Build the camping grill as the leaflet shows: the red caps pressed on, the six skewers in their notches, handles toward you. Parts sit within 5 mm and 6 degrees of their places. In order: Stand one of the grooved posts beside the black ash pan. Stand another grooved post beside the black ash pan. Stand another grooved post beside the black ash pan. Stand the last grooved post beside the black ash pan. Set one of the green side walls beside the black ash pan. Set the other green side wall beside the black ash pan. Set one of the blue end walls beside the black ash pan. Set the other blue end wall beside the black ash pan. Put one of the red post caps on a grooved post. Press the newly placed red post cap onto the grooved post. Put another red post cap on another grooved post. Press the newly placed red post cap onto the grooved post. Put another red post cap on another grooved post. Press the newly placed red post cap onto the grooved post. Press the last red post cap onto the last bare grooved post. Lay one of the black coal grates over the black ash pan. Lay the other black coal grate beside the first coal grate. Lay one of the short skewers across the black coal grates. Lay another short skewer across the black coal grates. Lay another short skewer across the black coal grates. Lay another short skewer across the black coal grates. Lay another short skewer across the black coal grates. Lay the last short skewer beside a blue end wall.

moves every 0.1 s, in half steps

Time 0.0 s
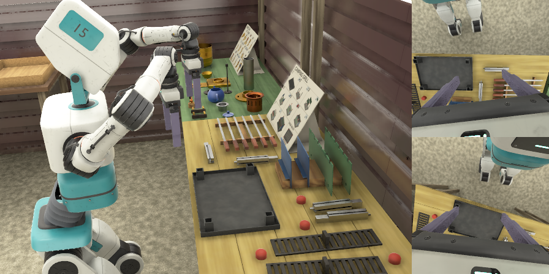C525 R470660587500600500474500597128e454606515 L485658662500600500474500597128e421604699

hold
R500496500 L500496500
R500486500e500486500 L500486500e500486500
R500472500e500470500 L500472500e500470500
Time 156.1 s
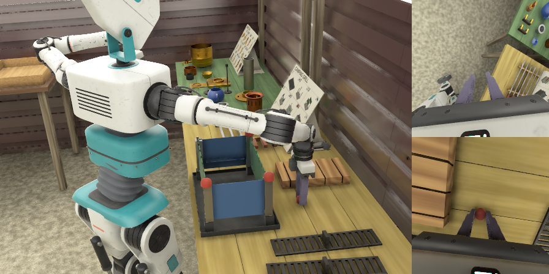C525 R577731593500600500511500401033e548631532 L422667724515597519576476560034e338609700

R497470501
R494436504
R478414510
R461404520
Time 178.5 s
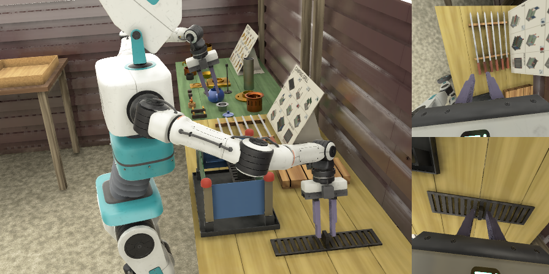C525 R585726534502596474600500509034e529639506 L503667706523597507597476510034e419609731

R500518500
hold
hold
R500500500500500500466
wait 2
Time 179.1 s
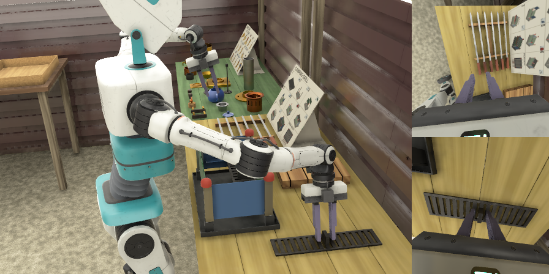C525 R585729534502596474600500509034e529640506 L503667706523597507597476510034e419609731

hold
hold
hold
hold
hold
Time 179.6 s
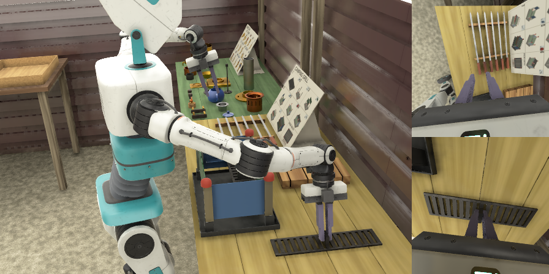C525 R585729534502596474600500509012e529640506 L503667706523597507597476510034e419609731

R500470500
R500438500
R504406502501504498500
R499386502501508498500
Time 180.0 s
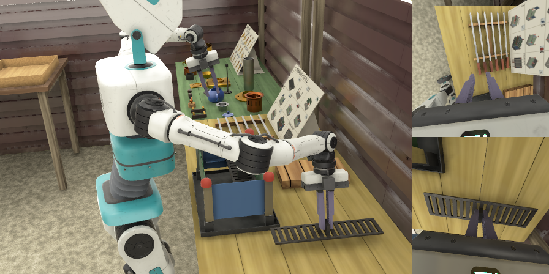C525 R585715534502597474600500507012e529636504 L503667706523597507597476510034e419609731

R501374503503512499500
R499374502503514499500
R495376507501516498500
R485378513501522498500
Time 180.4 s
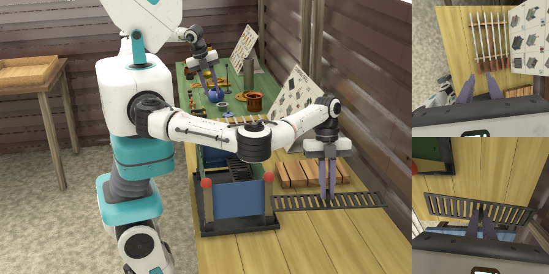C525 R584688535499597476600499495012e528626501 L503667706523597507597476510034e419609731

R462392531503530497500e501452503
R441414550505538498500e496442498
R421446564504542500500e496444500
R408474573504546500500e498462504
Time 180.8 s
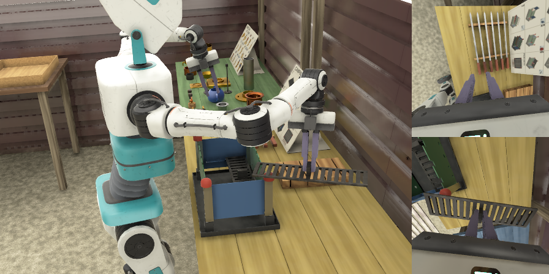C525 R570673547494598481594498465012e528615501 L503667706523597507597476510034e419609731

R402492579504548502500e500484504
R402498579504546502500e507494514
R403498580501546503500e511496520
R403496581501546503500e514494528
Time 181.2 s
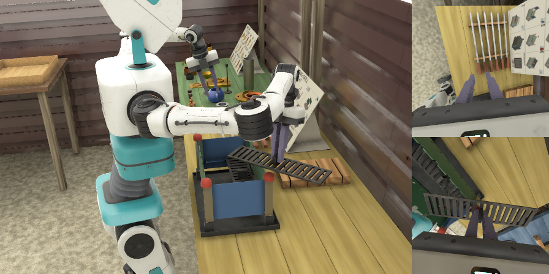C525 R549672564488598485574499433012e529612504 L503667706523597507597476510034e419609732

R402496583502546505500e515494531
R403496581502546505500e516492538
R401494581499546506500e517488545
R401490581499546506500e517486551
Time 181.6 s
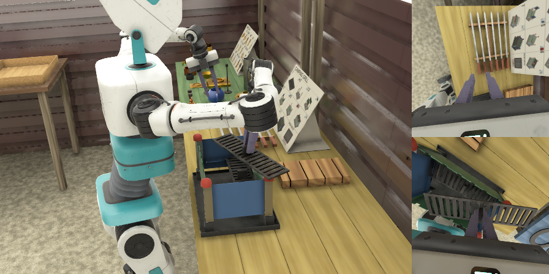C525 R527672582481598491545501411012e532610512 L503667706523597507597476510034e419609731

R403484581499546506500e515482555
R407484577499544508500e513482558
R421494565497538507500
R441506550498528505500e512506542
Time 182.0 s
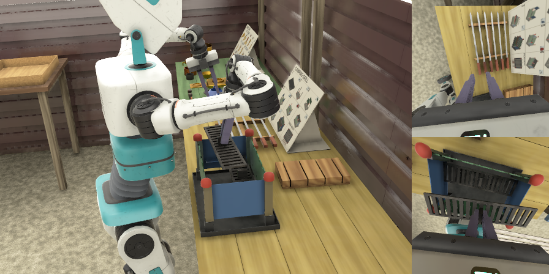C525 R511670595476597495518500402012e535607524 L503667706523597507597476510034e419609731

R465522530500516504500
R485532515
R493522506501502503500
hold
